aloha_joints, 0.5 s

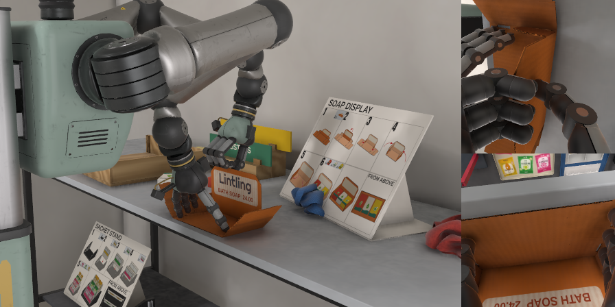R joints 106 -3 -118 127 -71 -25 130, 394 11 21, 42 5 -91, 1 100 6, 126, tips 0 -77 145, 23 75 146, 0 74 147, -23 74 147. L joints 110 8 -121 83 -72 43 -20, 492 55 96, -35 0 -94, 94 0 -35, 0, tips 0 0 145, 23 -11 108, 0 -11 107, -23 -11 107. Torso joints 681. Base. Camera -469 -1183 453, 61 77 -19, 79 -62 0
[1.928, 0.145, -2.109, 1.445, -1.263, 0.744, -0.345, 0.00, 0.000, 0.000, 0.145, 0.023, -0.011, 0.108, 0.000, -0.011, 0.107, -0.023, -0.011, 0.107, 1.856, -0.051, -2.052, 2.223, -1.233, -0.431, 2.268, 1.00, 0.000, -0.077, 0.145, 0.023, 0.075, 0.146, 0.000, 0.074, 0.147, -0.023, 0.074, 0.147, 0.681, 0.000, 0.000, 0.000]

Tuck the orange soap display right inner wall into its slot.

[1.924, 0.145, -2.109, 1.449, -1.259, 0.735, -0.340, 0.00, 0.000, -0.001, 0.145, 0.023, -0.011, 0.110, 0.000, -0.011, 0.109, -0.023, -0.011, 0.109, 1.922, 0.038, -1.959, 2.273, -1.230, -0.294, 2.210, 0.87, 0.000, -0.063, 0.145, 0.023, 0.072, 0.147, 0.000, 0.061, 0.147, -0.023, 0.061, 0.147, 0.680, 0.000, 0.000, 0.000]
